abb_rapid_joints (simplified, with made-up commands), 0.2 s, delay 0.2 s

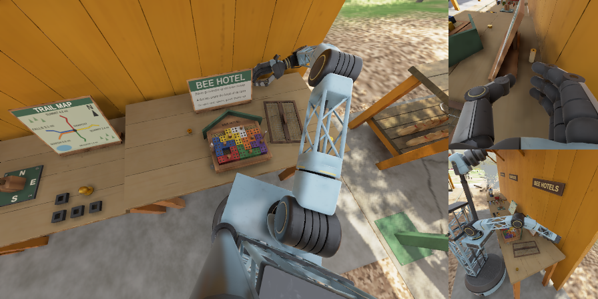R joints -3 69 7 54 50 95 -41, 809 307 84, -50 76 -41, 83 56 3, 29, tips 0 -27 176, 30 25 178, 0 25 178, -30 26 178. Torso joints 452. Base. Camera -3 224 761, 39 14 -91, 34 -94 0
MoveAbsJ [-3.3,69.1,6.6,53.8,49.5,94.9,-41.1], v10, fine, tool0;
g_MoveTo 28.9;
Set_thumb [0.0,-27.3,176.0];
Set_index [30.3,25.1,178.1];
Set_middle [0.0,25.0,177.6];
Set_ring [-30.3,25.5,177.7];
Set_torso [452.1];
Set_base [0.0,0.0,0.0];

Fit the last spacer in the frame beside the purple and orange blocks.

MoveAbsJ [-4.3,75.5,8.9,47.0,51.6,95.8,-38.9], v150, fine, tool0;
Set_thumb [0.0,-27.7,175.9];
Set_index [30.3,25.0,178.1];
Set_middle [0.0,25.1,177.6];
Set_ring [-30.3,25.6,177.7];
